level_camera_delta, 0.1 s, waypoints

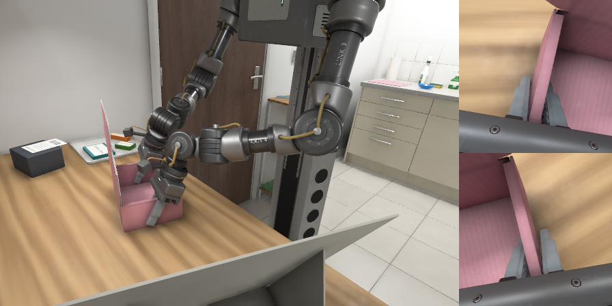R -275 445 783, -43 89 -13, -41 -6 91, 15. L -178 445 578, -40 88 -25, -48 3 88, 16. Base. Camera 468, 2 40 92, 100 -6 0

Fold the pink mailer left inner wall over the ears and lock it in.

R499503500500500500499 L500510498497499499499 B500500500
